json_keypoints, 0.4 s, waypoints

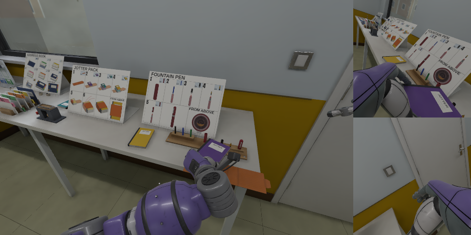R 599 -253 341, 58 58 -57, 71 -71 0, 96, tips 15 -12 123, 21 105 124, 4 106 126, -12 107 122. L 551 59 111, 76 -25 -61, -32 -95 -2, 58, tips 16 2 125, 15 -97 126, 7 -45 62, -10 -43 56. Base. Head 19 33. Camera 147 29 530, 80 27 -54, 32 -95 0
{"right": {"points": [529.7, -321.8, 409.9, 558.4, -211.5, 340.8, 640.3, -293.6, 341.2], "thumb": [15.2, -12.3, 123.0], "index": [21.2, 105.5, 124.3], "middle": [3.6, 106.0, 125.7], "ring": [-12.5, 107.1, 121.7]}, "left": {"points": [460.2, 89.1, 184.2, 538.3, 22.6, 110.8, 563.4, 96.1, 112.1], "thumb": [15.6, 1.9, 124.9], "index": [15.1, -96.6, 126.3], "middle": [6.7, -45.0, 62.3], "ring": [-9.9, -42.9, 55.7]}, "base": [0.0, 0.0, 0.000], "head": [0.327, 0.568]}

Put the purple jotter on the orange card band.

{"right": {"points": [529.7, -322.1, 409.2, 558.2, -211.7, 340.1, 640.3, -293.7, 340.4], "thumb": [15.5, -12.2, 123.4], "index": [21.2, 105.6, 124.4], "middle": [3.6, 106.2, 125.7], "ring": [-12.4, 107.3, 121.7]}, "left": {"points": [461.9, 24.2, 145.4, 556.1, -10.6, 72.7, 558.9, 51.8, 73.3], "thumb": [17.4, -39.1, 121.9], "index": [17.2, -57.4, 125.9], "middle": [6.7, -44.6, 62.6], "ring": [-9.9, -42.4, 56.0]}, "base": [0.1, 0.0, 0.000]}
